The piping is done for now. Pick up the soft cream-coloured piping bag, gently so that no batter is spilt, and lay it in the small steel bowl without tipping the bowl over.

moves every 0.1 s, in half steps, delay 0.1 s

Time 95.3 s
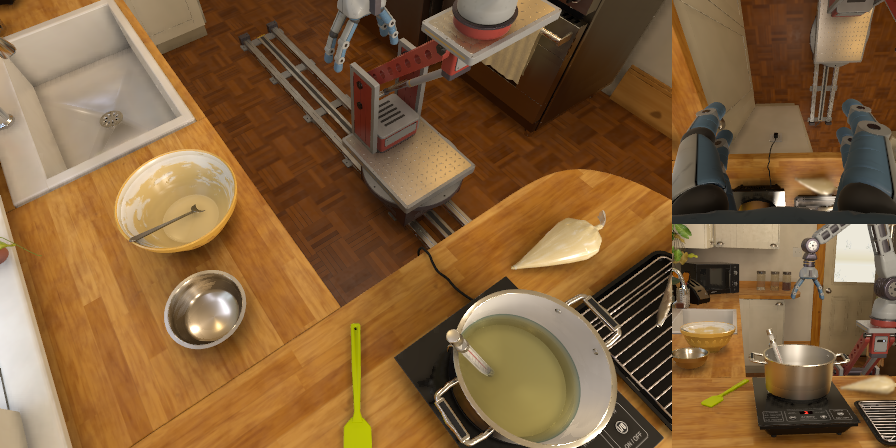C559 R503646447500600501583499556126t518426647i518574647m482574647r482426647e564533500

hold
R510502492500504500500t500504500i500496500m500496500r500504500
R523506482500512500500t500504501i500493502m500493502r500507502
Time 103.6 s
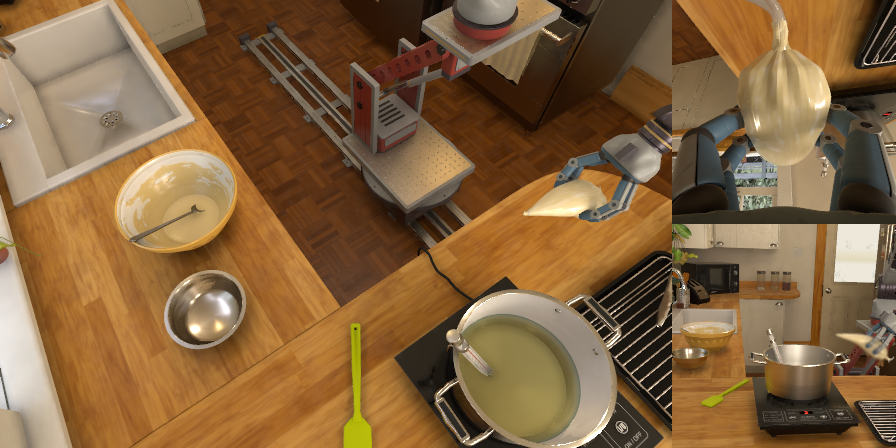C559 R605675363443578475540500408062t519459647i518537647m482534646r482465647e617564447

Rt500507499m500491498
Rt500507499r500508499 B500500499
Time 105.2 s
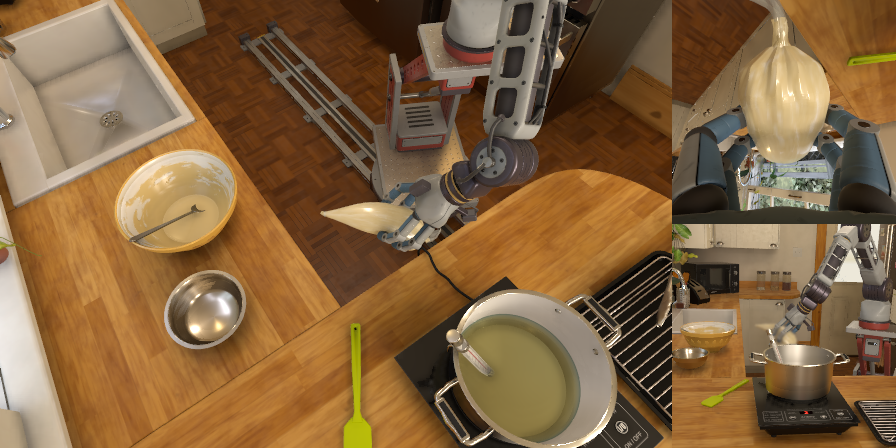C559 R506675355439579510484500401057t519462647i518535647m482532647r482468646e561564419

Rt500504499i500495499m500496499 B514508436
Ri500494499m500494499r500505499 B511508444
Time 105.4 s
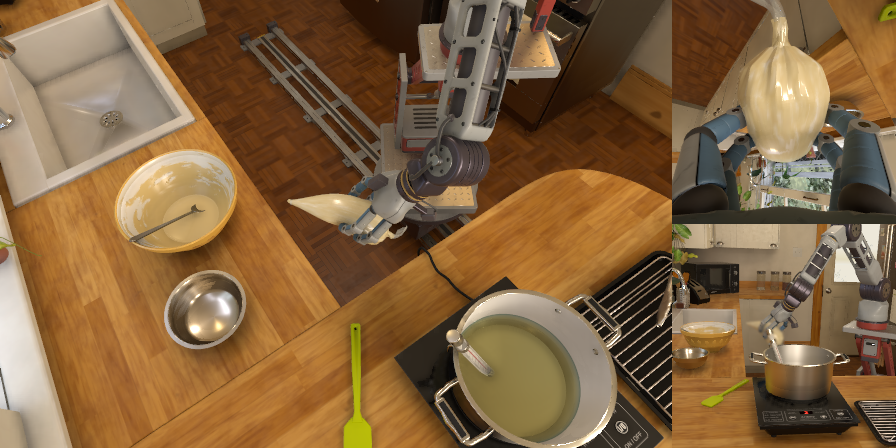C559 R490675359440579516475500403058t519462647i518536647m482532647r482467647e551564418

Rt500506500i500492499m500493499r500506499 B509507454
Rt500506500 B507506465
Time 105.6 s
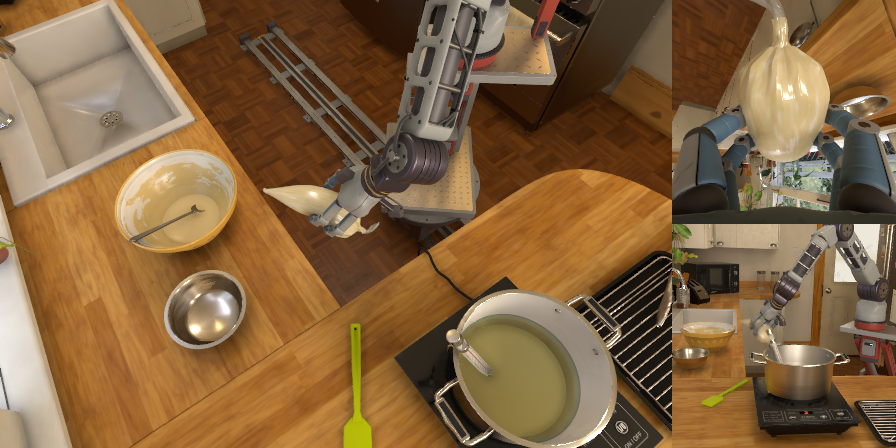C559 R479675364441579520468500405057t519462647i518535647m482532647r482467647e544564419

Ri500493499 B504504476
Rt500504499i500494499m500495499r500504499 B502502487
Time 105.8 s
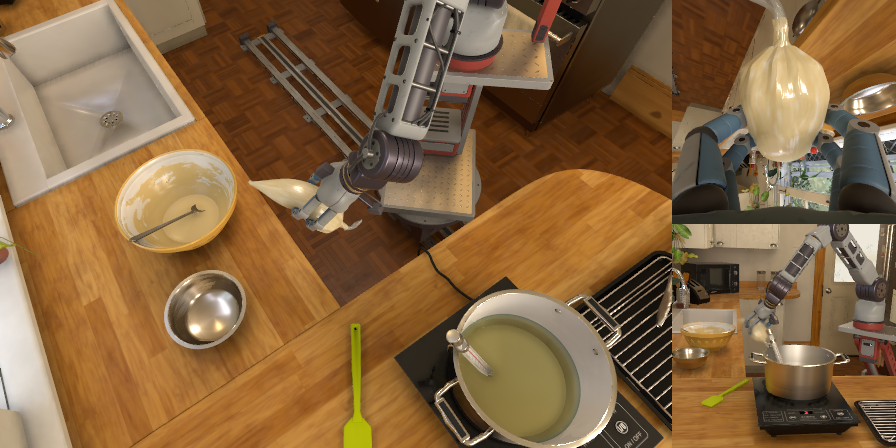C559 R474675367442579522465500406056t519463647i518535647m482531647r482467647e541564419

Ri500496499m500496499
Rt500503499m500497499r500503499
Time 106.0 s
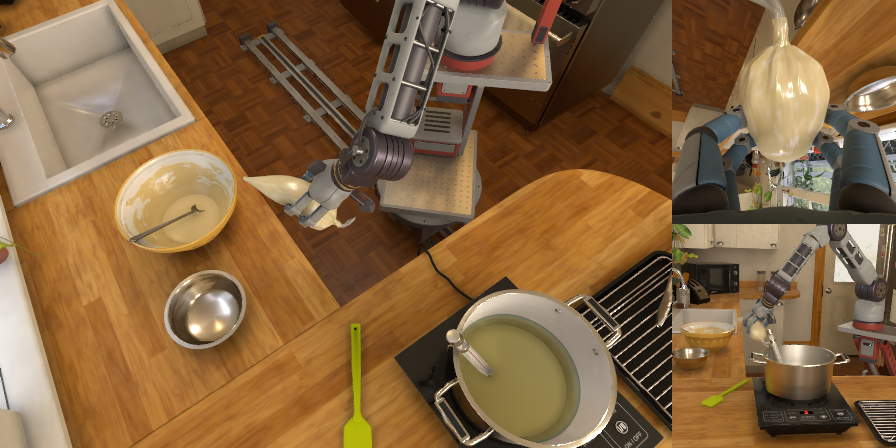C559 R471675368442579523463500407056t519462647i518535647m482531647r482467647e539564419

Rt500503500i500497500r500502500
Rm500497500
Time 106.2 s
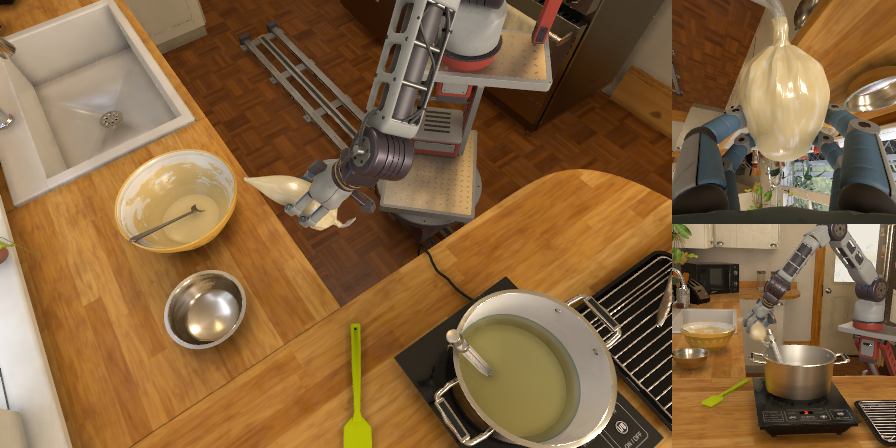C559 R472675368442578522464500407057t519462647i518535647m482532647r482467647e539564419

Ri500495499m500495499r500504499
Rt499505499i500492499m500493499r500506499
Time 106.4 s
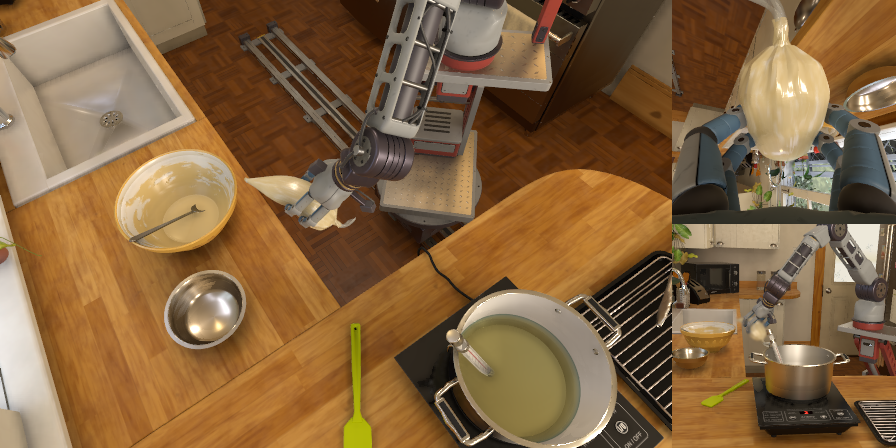C559 R472675368442578522464500407058t519462647i518536647m482532647r482466647e539564419

Rr500507499
Rr500506499
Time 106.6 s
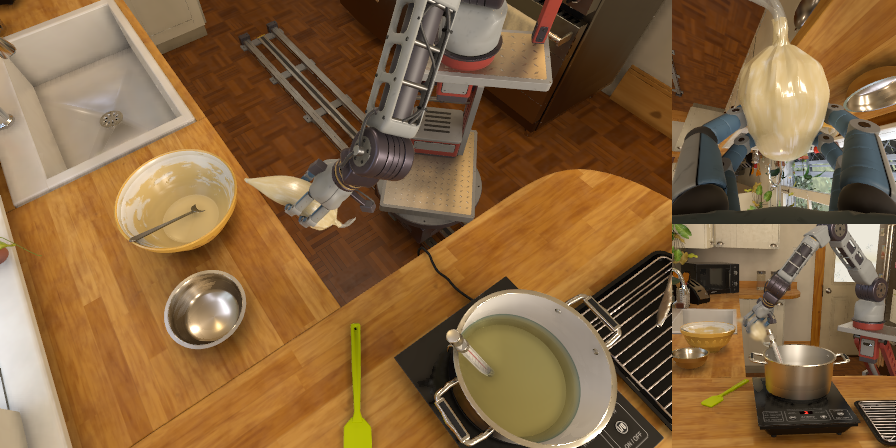C559 R472675368442578522464500407056t518462647i518535647m482531647r482467647e539564419

Ri500495499m500495499r500504499
Rt500503500i500496499m500497499r500503499
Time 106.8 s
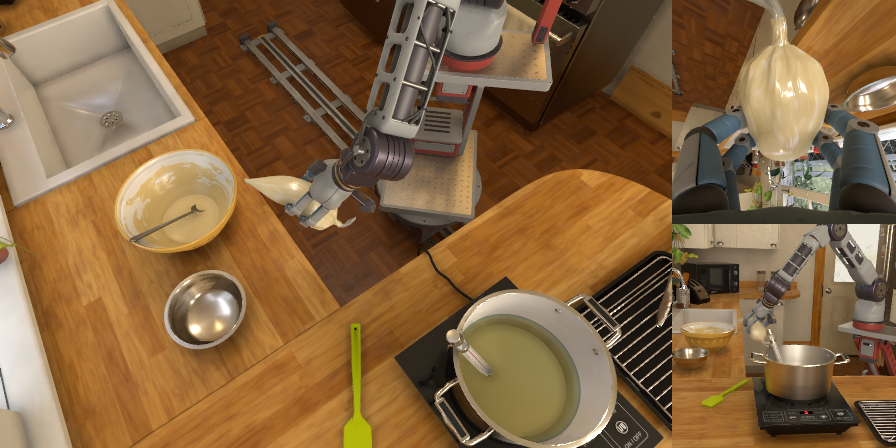C559 R472675368442578522463500407056t518463647i518534647m482531647r482468647e539564419

R497498497500498500500
R486498487500492500500t500502500i500497500r500502500
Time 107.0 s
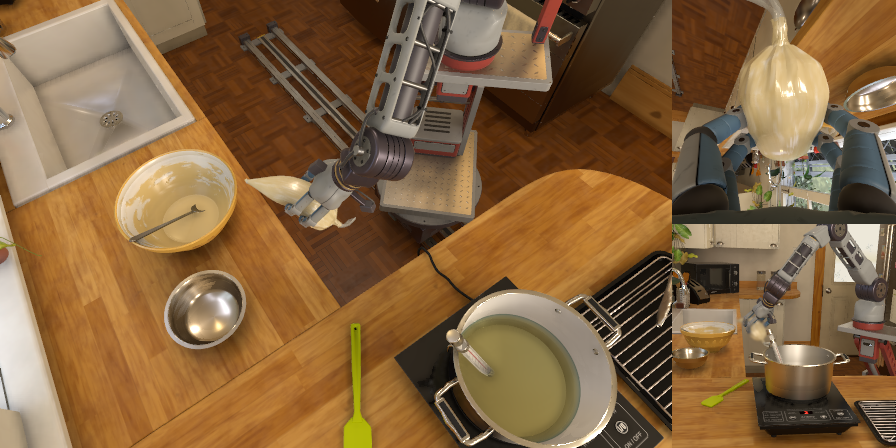C559 R472675368442578522464500407057t518462647i518535647m482531647r482467647e539564419

R472498475501484503500m500497500
R457500462501474503500t500504499i500495499m500496499r500504499
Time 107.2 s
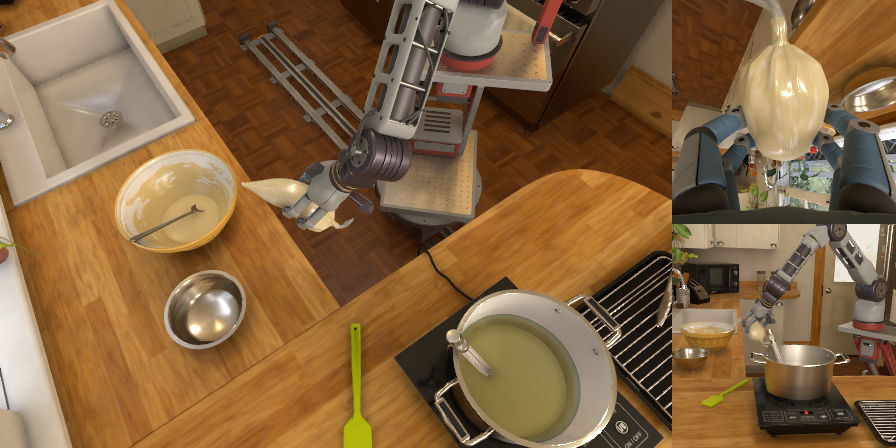C559 R469675365441578519469500405058t518462647i518536647m482532647r482466647e538565418

R445502451501466503500t500505499i500493499m500494499r500506499
R432500441500464504500i500492499
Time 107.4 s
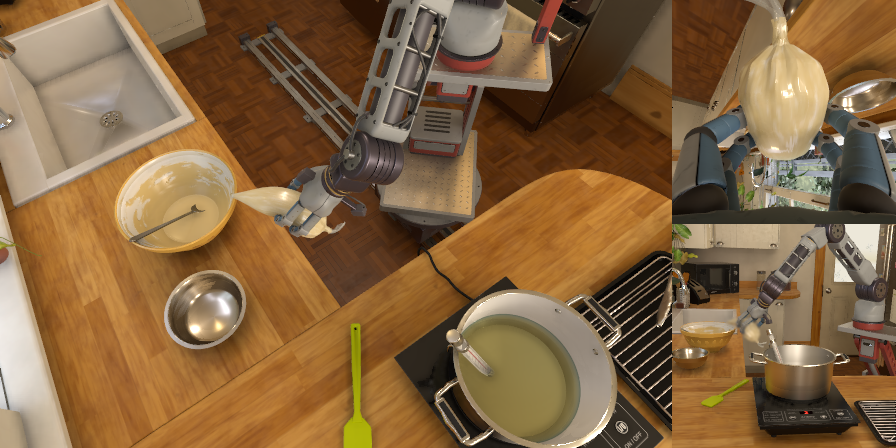C559 R465675361439578514477500403057t518462647i518535647m482532647r482467647e537566418

R426500434500464504500i500493499
R423502431498464504500i500495499m500495499
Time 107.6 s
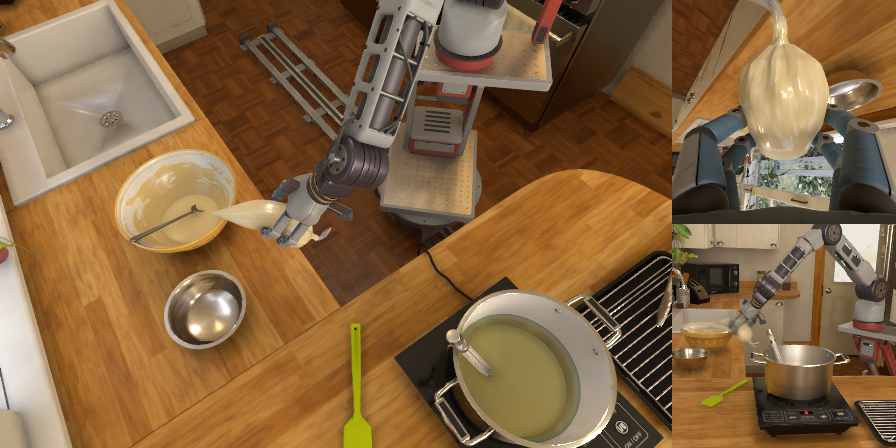C559 R457676354436577506490500400056t518462646i518534647m482531647r482468647e534569417

R421502430498462504500t500503500i500496499m500496499r500503499
R421502430498462504500m500497500
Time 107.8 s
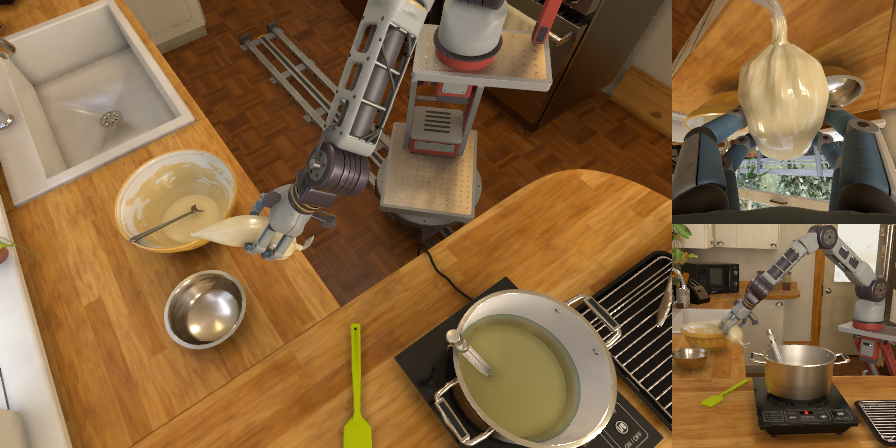C559 R446676345436576496507500400056t518462647i518535647m482531647r482468647e528575415

R422506432498464504500i500497500m500498500r500502500
R425512436498464506500t500503500
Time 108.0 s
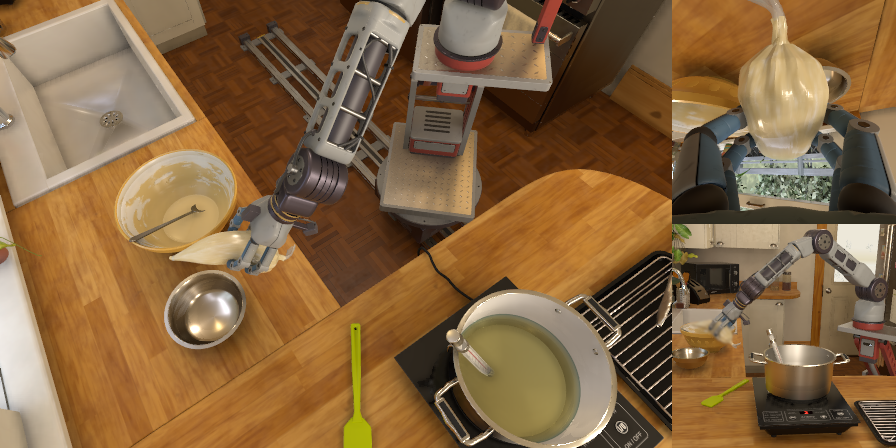C559 R438677337436576487520500402057t518462647i518535647m482532647r482467647e523581414

R431516438498462506500i500496499m500497499
R441518449498462504500m500496499
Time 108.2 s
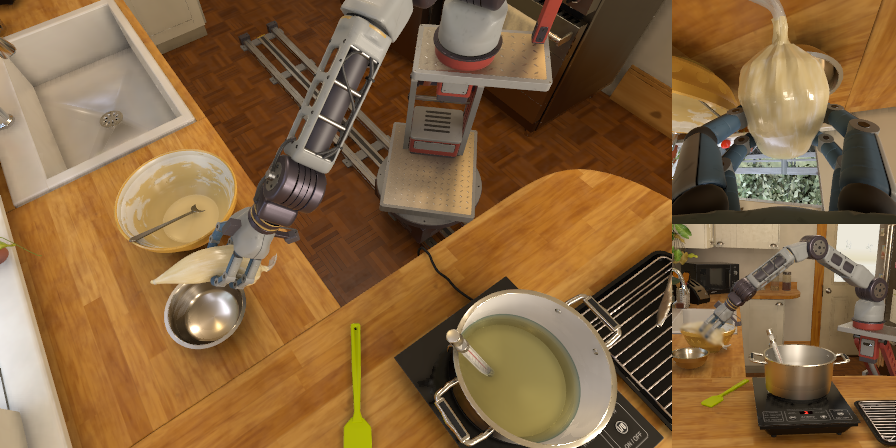C559 R431679330437575478533500406058t518462647i518535647m482532647r482467647e518588413

R454516461498466504500
R468514473497472503500r500504499
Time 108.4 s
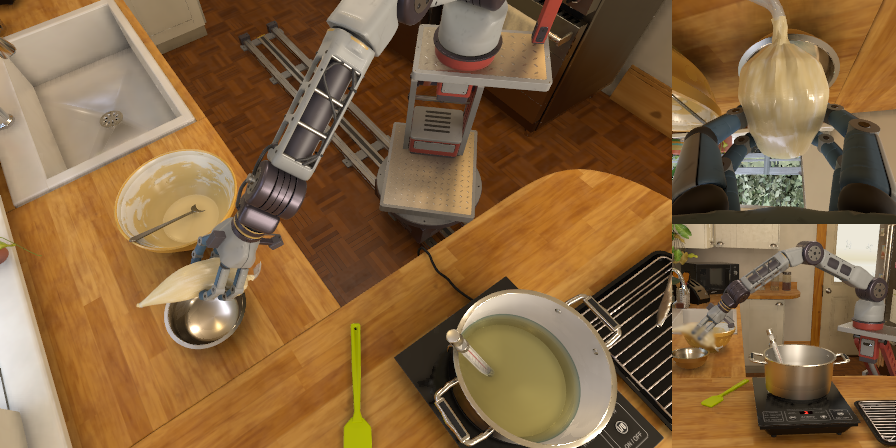C559 R425682326440574470545501411057t518462647i518535647m482532647r482467647e515593413

R480508481497478503500t500504499i500495499m500496499
R489502491
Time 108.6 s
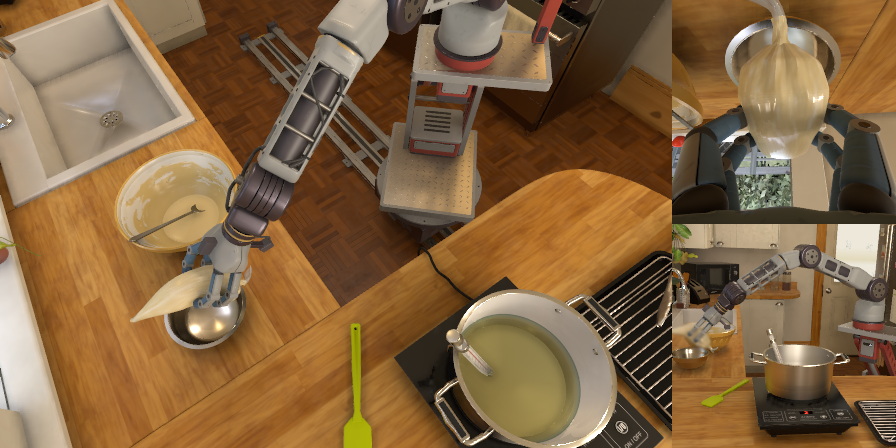C559 R423683324442573465552500415057t518462647i518535647m482532647r482467647e512596413

Rr500504499
R502498501
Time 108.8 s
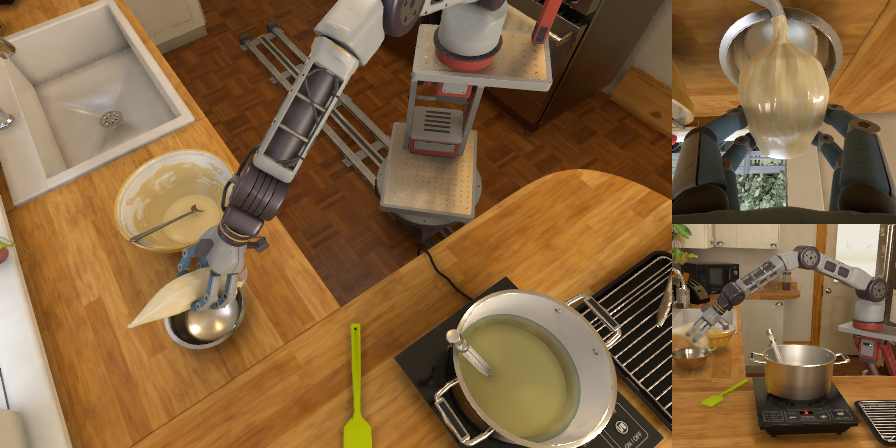C559 R422683323442573464553500415057t518462647i518535647m482531647r482467647e512596413

hold
R500500500
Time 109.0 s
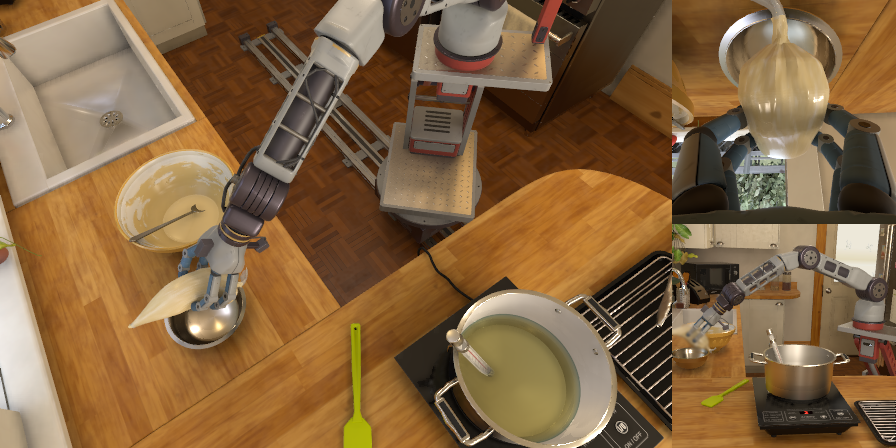C559 R423683323442573464553500415057t518462646i518535647m482531647r482467647e512596413

R496510498t500503500i500496500r500503500
R494522498
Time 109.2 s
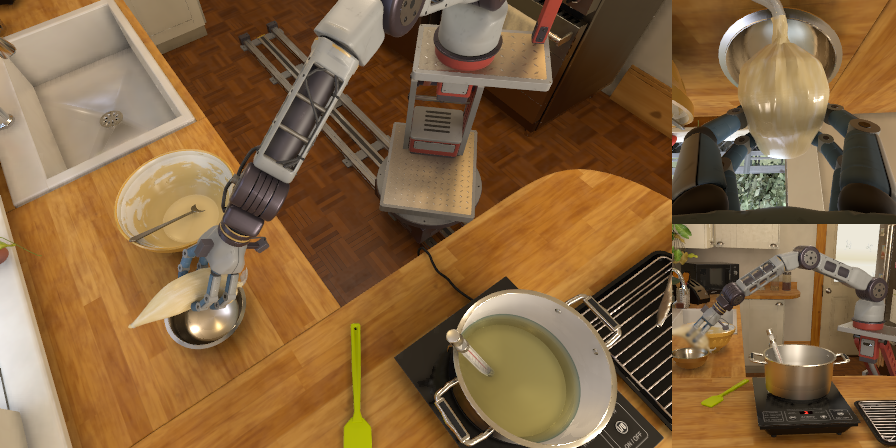C559 R422683323442573463553500415056t518462646i518535647m482531647r482467647e512596413

R491532496
R490536493
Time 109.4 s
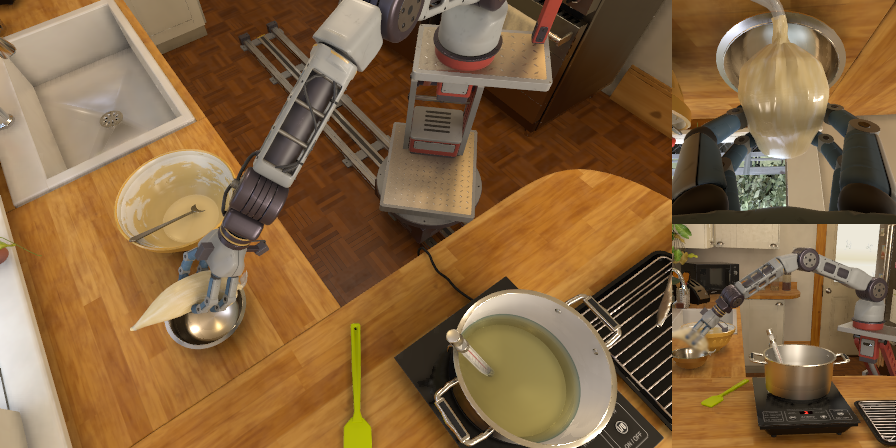C559 R421687323442573464553500415057t518462647i518535647m482531647r482467647e511600412

R489542495r500503499
R493544497m500497499
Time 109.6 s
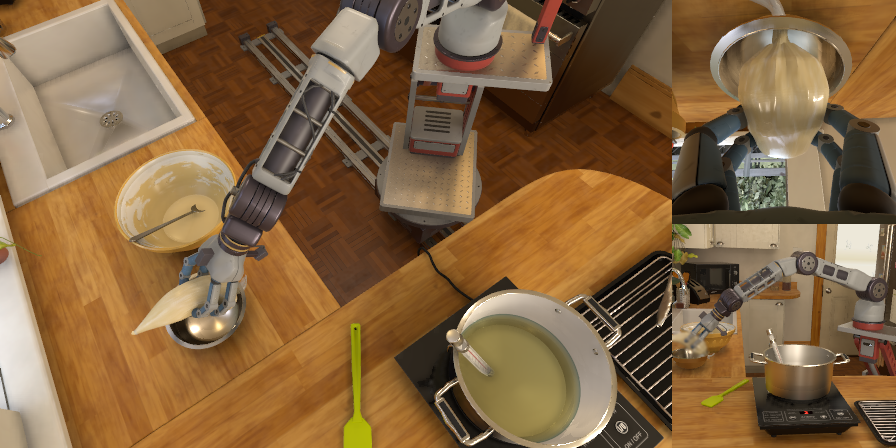C559 R420692322442573464553500415057t518462647i518535647m482531647r482467647e510605411

R496544498
R499540497
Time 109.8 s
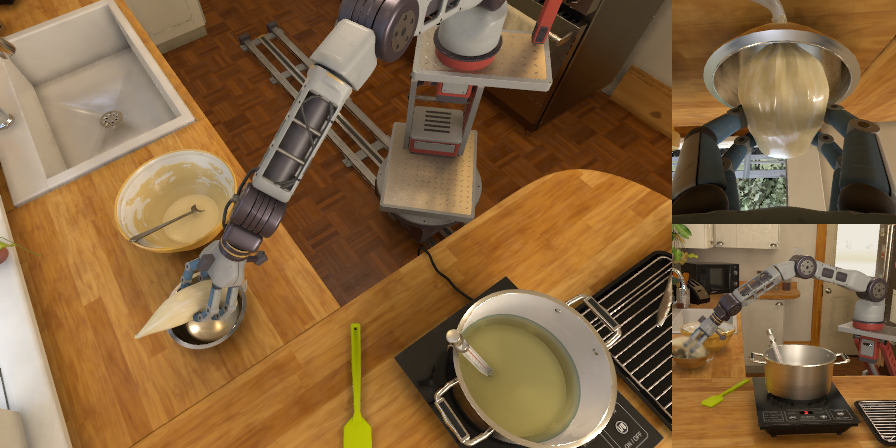C559 R420697322442573464553500415057t518462647i518535647m482532647r482467647e509608410

R499530497
R500524500i500495499m500496499r500504499
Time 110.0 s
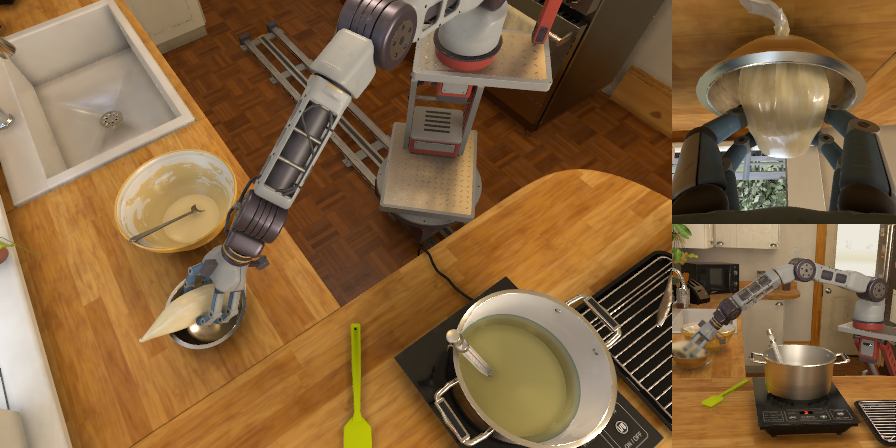C559 R419701321442573464553500415057t518462647i518535647m482532646r482467647e509611410

R501516503t500504499i500494499
R501512503m500495499
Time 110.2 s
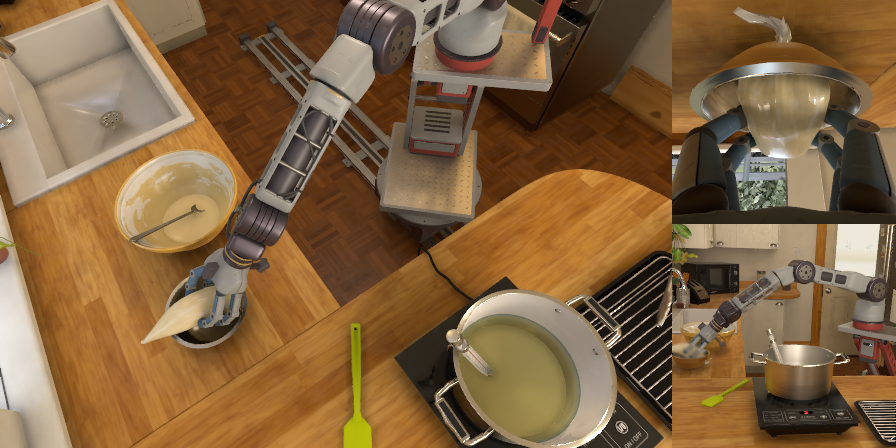C559 R419702321442573463553500415057t518462647i518535647m482532646r482467647e509612410

hold
R500504500
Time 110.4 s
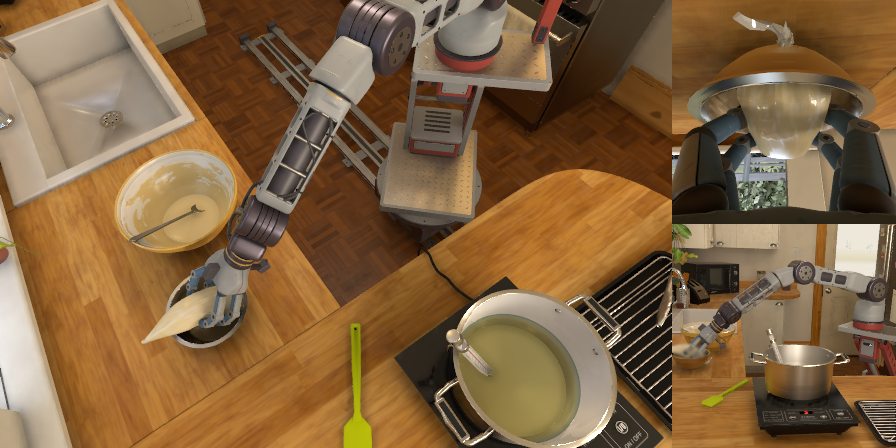C559 R419704322442573464553500415056t518463646i518535647m482531646r482467646e508613410

Ri500495499m500496500
Rt500503500
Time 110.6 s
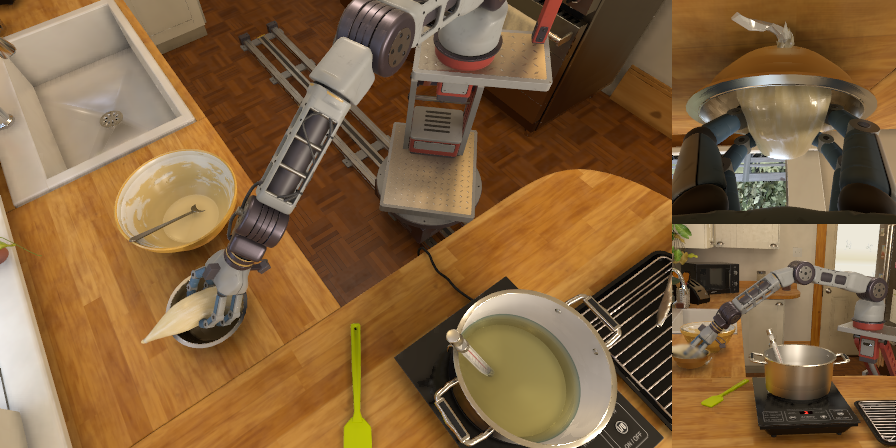C559 R419704322442573464553500415056t518463646i518535647m482531646r482467646e508614410

hold
R500500500i500496500m500497500r500502500
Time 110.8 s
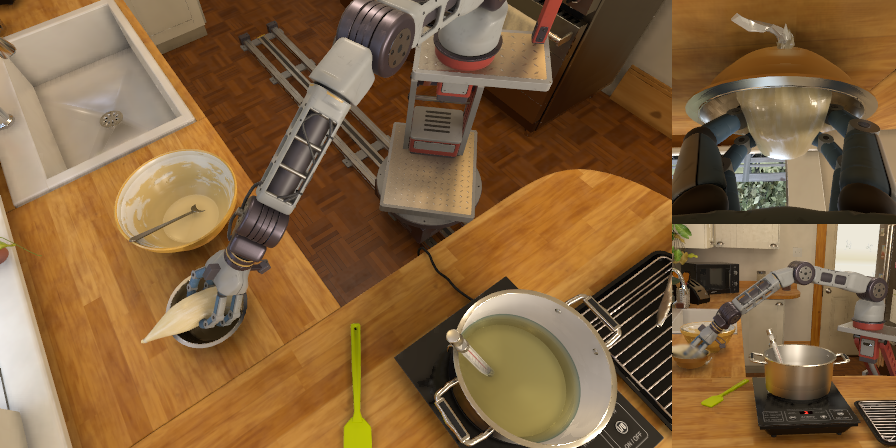C559 R419704322442573464553500415056t518462646i518535647m482531647r482467646e508614410

Rt500499500i500501500m500503500r500497500
Rt500495500i500507500m500510500r500491500
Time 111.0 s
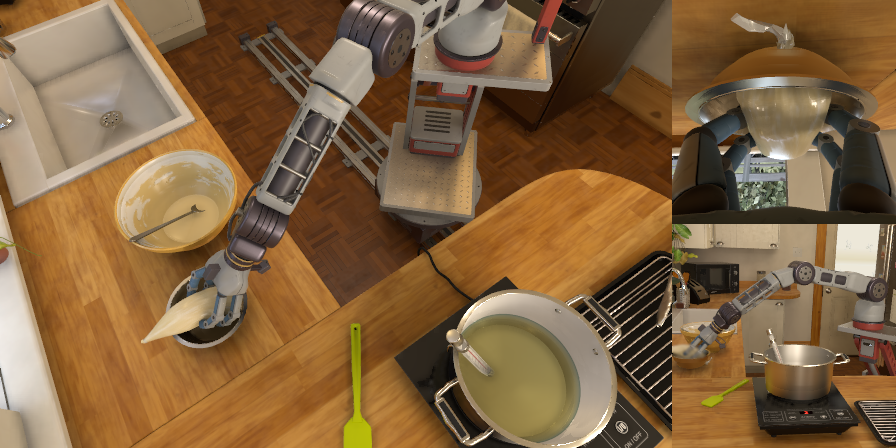C559 R419704322442573464553500415057t518462647i518535647m482532647r482467647e508614410

Rt500493500i500510500m500513500r500488500
Rt500494500i500509500m500511500r500489500
